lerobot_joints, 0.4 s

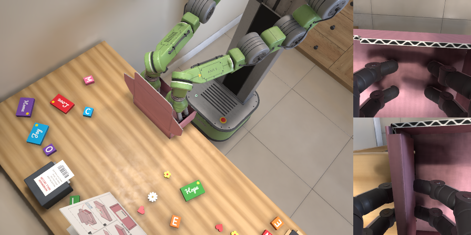R joints -11 36 35 17 28 -108 -43, 642 -119 23, 1 -12 -99, 1 99 -12, 4, tips 19 -12 144, 18 8 141, -18 8 141, -18 -12 143. L joints -17 34 36 19 34 -107 -38, 625 34 16, 1 0 -100, -2 100 0, 34, tips 18 26 145, 18 -25 145, -18 -24 145, -18 24 145. Torso joints 703. Base. Camera 1129 355 1140, -40 -24 -89, -70 70 13
{"right_j1.pos": -11.0, "right_j2.pos": 36.2, "right_j3.pos": 35.4, "right_j4.pos": 16.7, "right_j5.pos": 27.8, "right_j6.pos": -108.4, "right_j7.pos": -43.4, "right_grip.pos": 3, "right_thumb_x.pos": 18.7, "right_thumb_y.pos": -12.5, "right_thumb_z.pos": 143.6, "right_index_x.pos": 18.4, "right_index_y.pos": 7.5, "right_index_z.pos": 141.0, "right_middle_x.pos": -18.4, "right_middle_y.pos": 7.9, "right_middle_z.pos": 141.3, "right_ring_x.pos": -18.4, "right_ring_y.pos": -12.0, "right_ring_z.pos": 143.3, "left_j1.pos": -16.7, "left_j2.pos": 34.3, "left_j3.pos": 35.8, "left_j4.pos": 18.8, "left_j5.pos": 34.0, "left_j6.pos": -107.2, "left_j7.pos": -37.7, "left_grip.pos": 27, "left_thumb_x.pos": 18.3, "left_thumb_y.pos": 25.6, "left_thumb_z.pos": 145.2, "left_index_x.pos": 18.4, "left_index_y.pos": -24.8, "left_index_z.pos": 145.0, "left_middle_x.pos": -18.4, "left_middle_y.pos": -24.3, "left_middle_z.pos": 145.4, "left_ring_x.pos": -18.4, "left_ring_y.pos": 24.2, "left_ring_z.pos": 145.4, "t1.pos": 702.8, "forward.pos": 0.0, "left.pos": 0.0, "turn_left.pos": 0.0}

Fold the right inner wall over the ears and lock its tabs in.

{"right_j1.pos": -10.9, "right_j2.pos": 38.4, "right_j3.pos": 31.6, "right_j4.pos": 16.0, "right_j5.pos": 27.0, "right_j6.pos": -106.1, "right_j7.pos": -44.4, "right_grip.pos": 0, "right_thumb_x.pos": 18.7, "right_thumb_y.pos": -5.5, "right_thumb_z.pos": 141.7, "right_index_x.pos": 18.4, "right_index_y.pos": -0.6, "right_index_z.pos": 138.0, "right_middle_x.pos": -18.4, "right_middle_y.pos": 0.9, "right_middle_z.pos": 139.4, "right_ring_x.pos": -18.4, "right_ring_y.pos": 1.0, "right_ring_z.pos": 139.3, "left_j1.pos": -16.7, "left_j2.pos": 34.7, "left_j3.pos": 33.3, "left_j4.pos": 18.7, "left_j5.pos": 33.3, "left_j6.pos": -105.2, "left_j7.pos": -38.9, "left_grip.pos": 33, "left_thumb_x.pos": 18.0, "left_thumb_y.pos": 28.4, "left_thumb_z.pos": 146.9, "left_index_x.pos": 18.4, "left_index_y.pos": -28.0, "left_index_z.pos": 146.4, "left_middle_x.pos": -18.4, "left_middle_y.pos": -28.1, "left_middle_z.pos": 146.6, "left_ring_x.pos": -18.4, "left_ring_y.pos": 28.5, "left_ring_z.pos": 146.7, "t1.pos": 700.9, "forward.pos": 0.1, "left.pos": 0.0, "turn_left.pos": 0.0}
